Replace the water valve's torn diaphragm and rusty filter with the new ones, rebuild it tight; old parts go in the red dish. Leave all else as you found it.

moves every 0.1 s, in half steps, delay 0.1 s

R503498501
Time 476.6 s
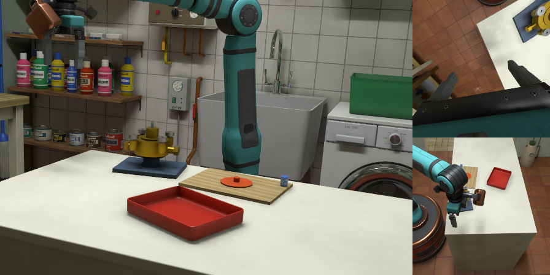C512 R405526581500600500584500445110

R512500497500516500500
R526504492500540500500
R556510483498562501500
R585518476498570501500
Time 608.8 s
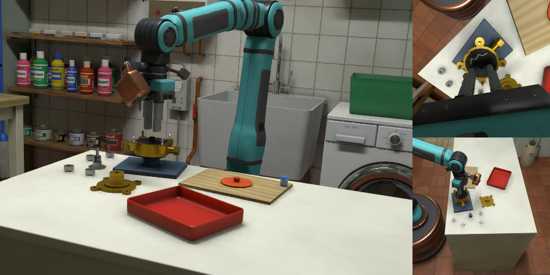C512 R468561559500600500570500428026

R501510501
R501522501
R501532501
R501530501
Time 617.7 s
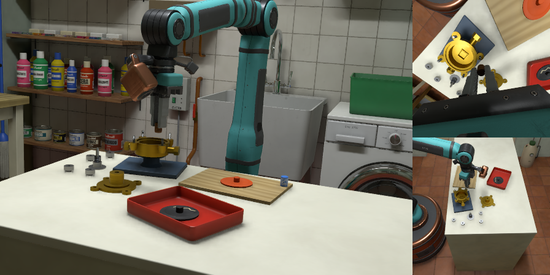C512 R474556543499600500570501428016

R554500357
R553500357
R554500357499500499500
R553504357
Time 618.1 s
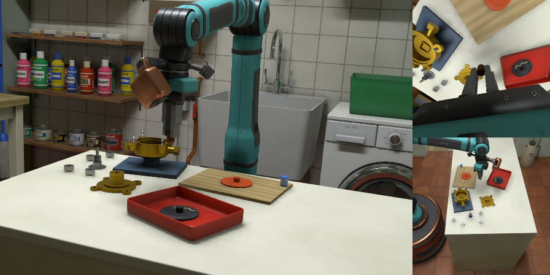C512 R484556517499600500570501428016

R553510357
R555520358
R552532361
R549550369
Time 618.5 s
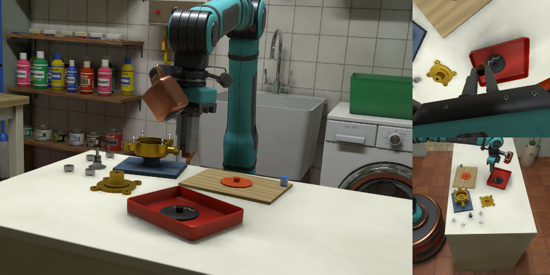C512 R492558495499600500570501428016

R544574381
R534590408
R523596442
R510582473
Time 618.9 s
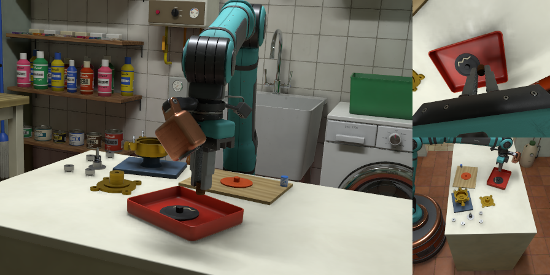C512 R500570473499600501570501428016

R503560491
R500534500
hold
R500504503
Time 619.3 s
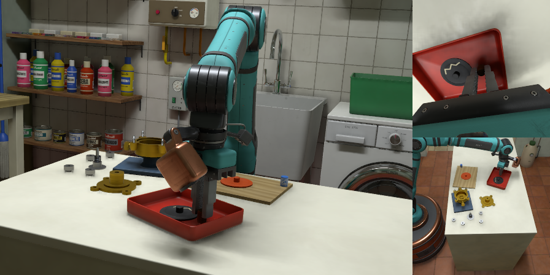C512 R502582469500600500570500428016

hold
hold
R500498503500500500516
hold
hold
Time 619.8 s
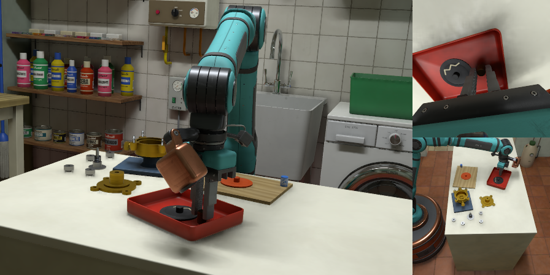C512 R502583469500600500570500428031

hold
R499488501
R499472501
R510454515
R530442541
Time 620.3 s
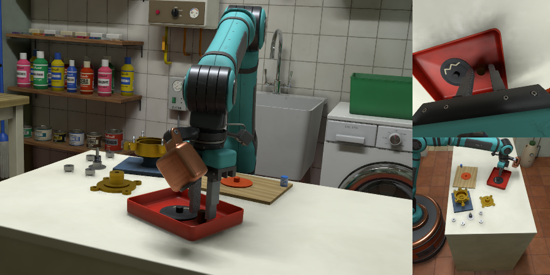C512 R502581469500600500570500428032

R555448573
R576464602
R589486618
R596494628
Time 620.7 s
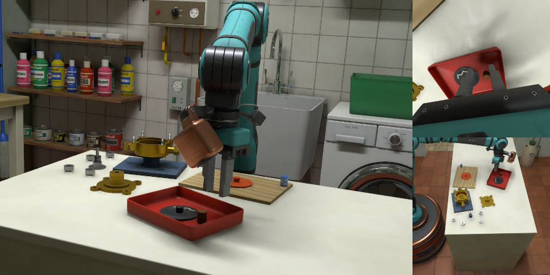C512 R509573479499600500570500428032

R596498628
R597498629
R597498627
R597496627
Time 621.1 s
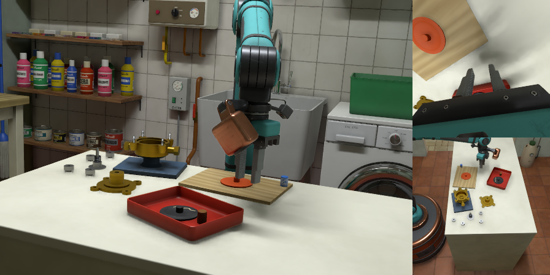C512 R527573501499600500570500428032

R594496624
R588496618
R574502599
R553510572
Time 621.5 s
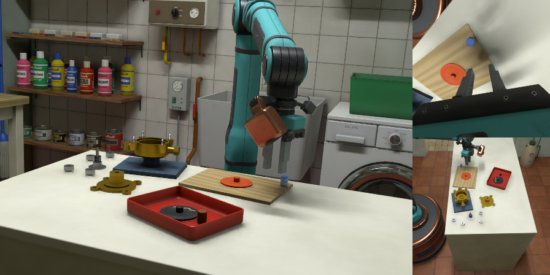C512 R544573523499600499570500428032

R531512542
R514508520
hold
hold
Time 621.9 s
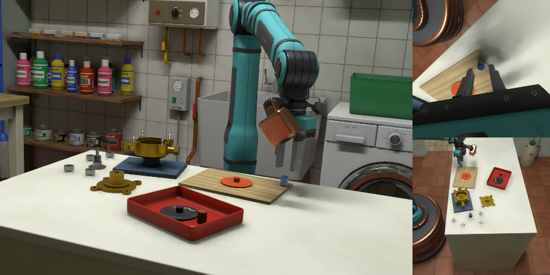C512 R551575532499600500570500428032

hold
R497510500
R493524499
R493534499
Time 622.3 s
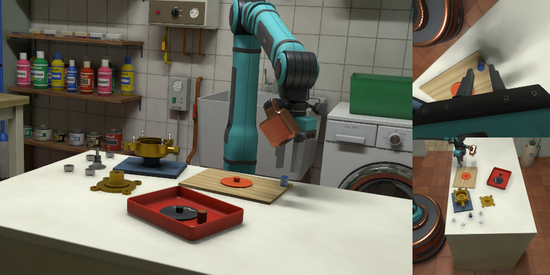C512 R551576532500600500570500428032

R497534500
R500522503
hold
hold
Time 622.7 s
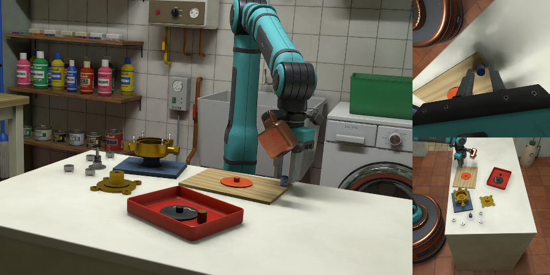C512 R550581532500600500570500428032

hold
hold
hold
R499496501
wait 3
R499498501500500500481
hold
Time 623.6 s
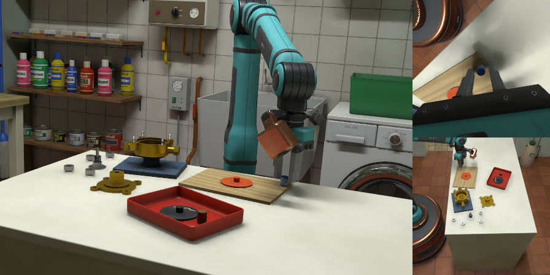C512 R550581532500600500570500428032

hold
hold
R499490504
R499476504
R492450506
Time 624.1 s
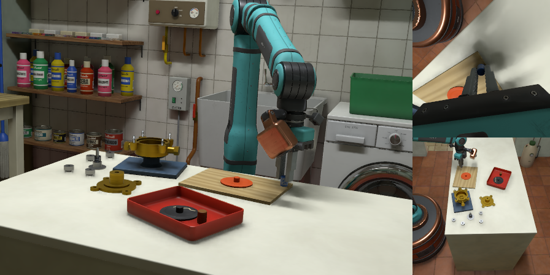C512 R550581532500600500570500428016

R480422509
R455406518
R424406526
R396420538
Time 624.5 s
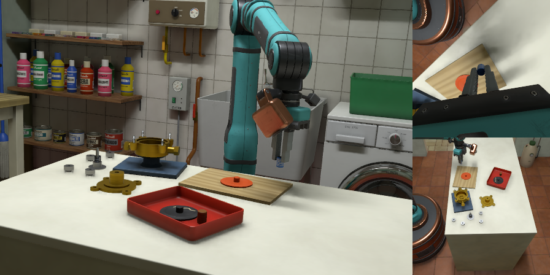C512 R545568534500600500570500428016

R378438543
R369458546
R364472546
R362484547
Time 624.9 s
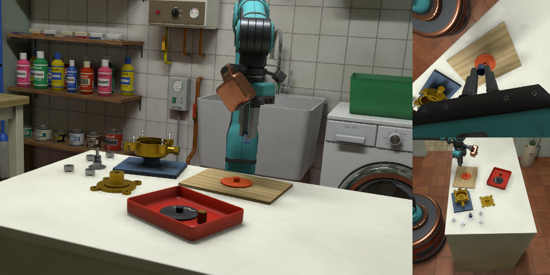C512 R524557541501600500570499428016

R361492549
R362498548
R362500548
R362500548
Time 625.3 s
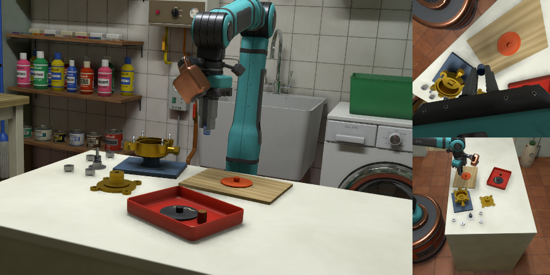C512 R500556549501600500570499428016

R359500548
R371506545
R389516537
R421526527
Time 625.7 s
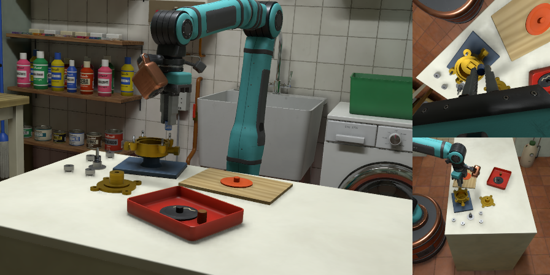C512 R476556557501600500570499428016

R458536515
R485532507
R497522503
hold
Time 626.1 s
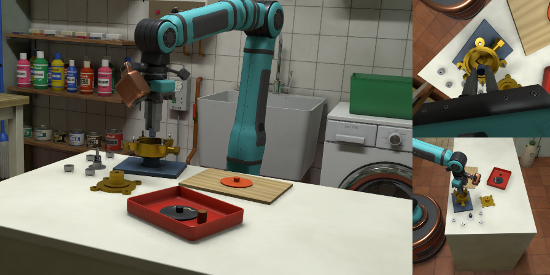C512 R468562559500600500570500428016

R501500501
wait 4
R503498500
hold
hold
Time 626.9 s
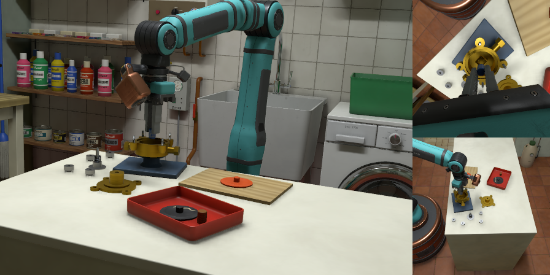C512 R468563559500600500570500428016

hold
R501516501
R500532500
R500546500
R500546500
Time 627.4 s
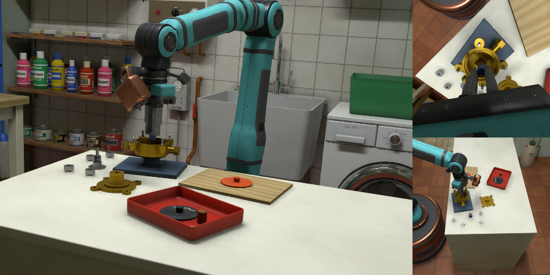C512 R468565559500600500570500428016

R501538501
R501528501
R501518501
hold
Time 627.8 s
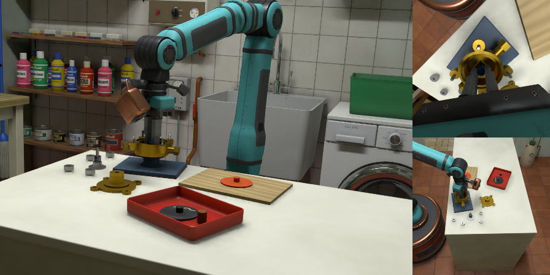C512 R468572559500600500570500428017

hold
R501498501
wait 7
R501498501500500500511
hold
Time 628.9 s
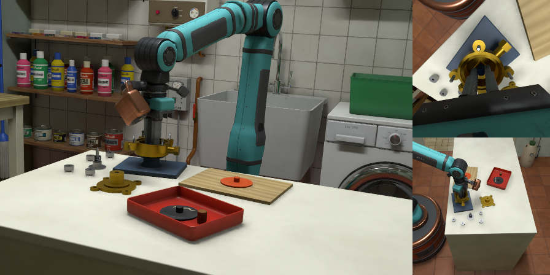C512 R468572559500600500570500428017

hold
R501490501
R501478501
R504454499
R510430496
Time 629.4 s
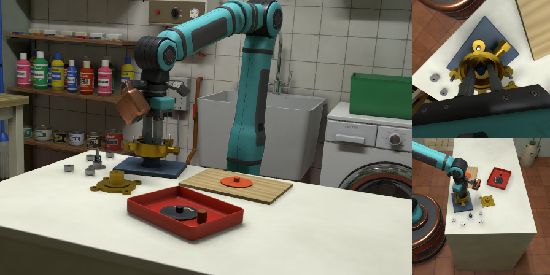C512 R468571559500600500570500428027

R534430485
R566448469
R603474452
R622490440
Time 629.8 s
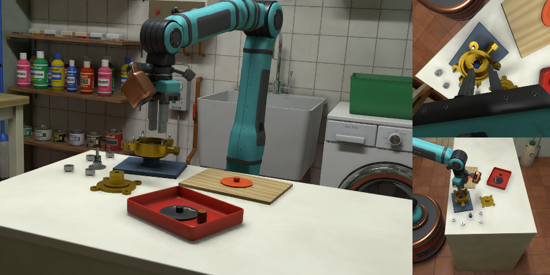C512 R473561556499600500570500428027

R635498436
R636504435
R636514435
R632528436
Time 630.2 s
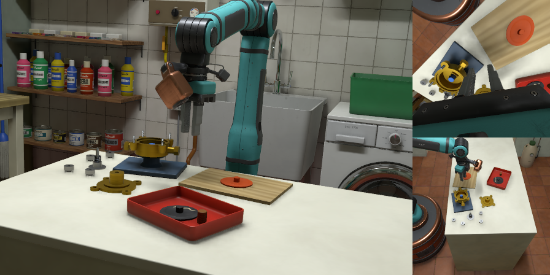C512 R496560545499600500570501428027

R618550442
R599572454
R566578470
R537568485
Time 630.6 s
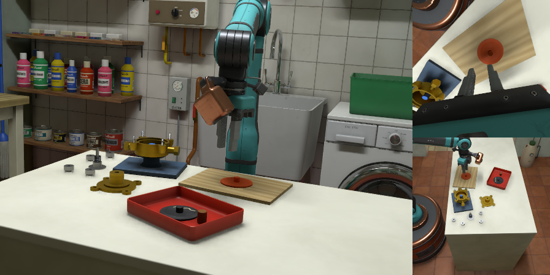C512 R517567535499600501570501428027

R513542496
R503520500
hold
hold
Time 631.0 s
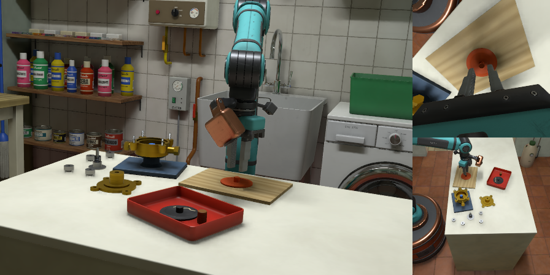C512 R521577532499600500570501428027

hold
hold
R500500503
R501510501
R504522501
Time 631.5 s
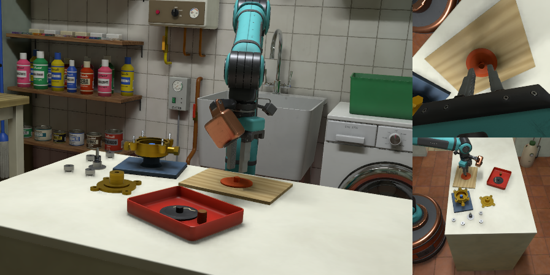C512 R521577532500600500570500428027

R504530501
R501530501
R500518503
R500508503
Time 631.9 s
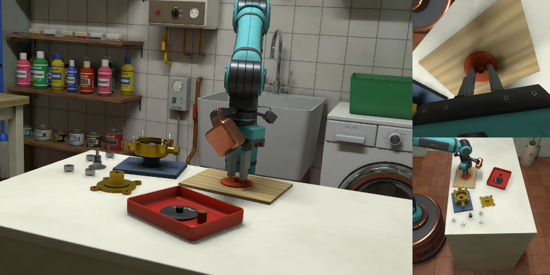C512 R522582532500600500570500428027

hold
hold
hold
R499498501500500500481
hold
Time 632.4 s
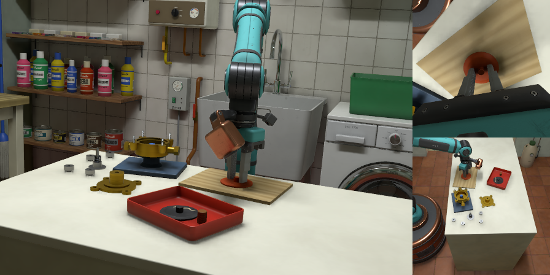C512 R522583532500600500570500428027

hold
hold
R500490503
R500476503
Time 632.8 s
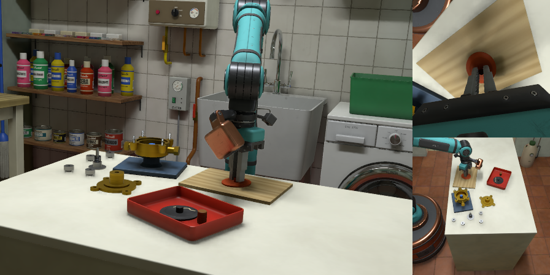C512 R522583532500600500570500428011

R496450504
R487422507
R466402517
R441398532
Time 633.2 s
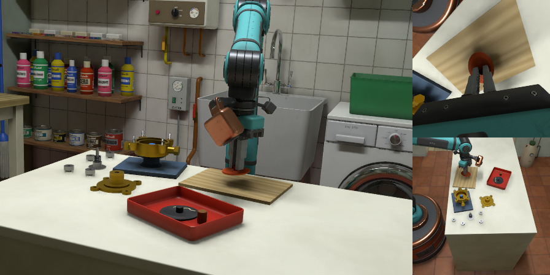C512 R520574533500600500570500428009

R413412546
R392434557
R379460561500500500500
R374478564
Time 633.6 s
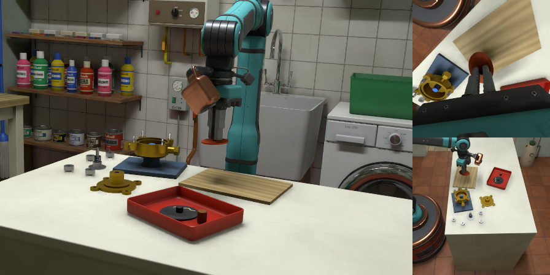C512 R505559541500600500570500428009

R372492566
R372498566
R378500563
R391500556
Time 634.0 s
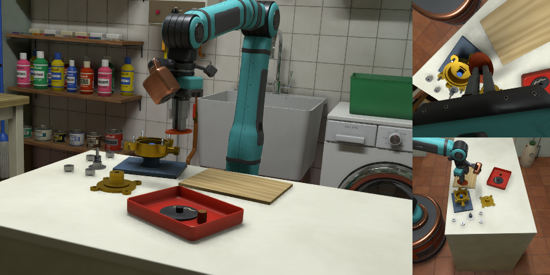C512 R483558552501600500570499428009

R417504542
R448512528
R475516515
hold
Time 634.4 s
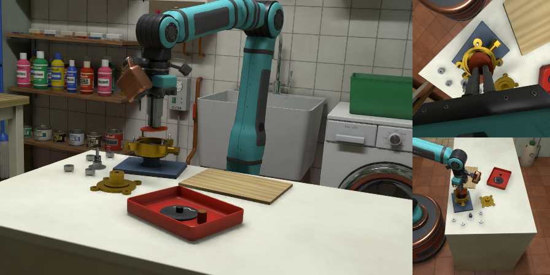C512 R469559559500600500570499428009

hold
R501500501
hold
hold
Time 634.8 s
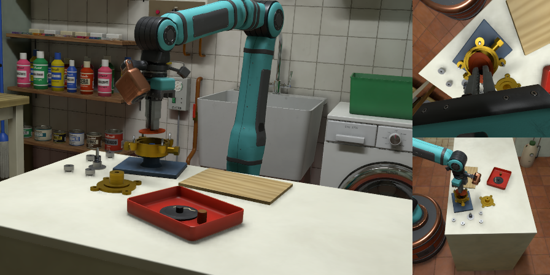C512 R468560559500600500570500428009

R501508501
R501518501
R501528501
R501530501
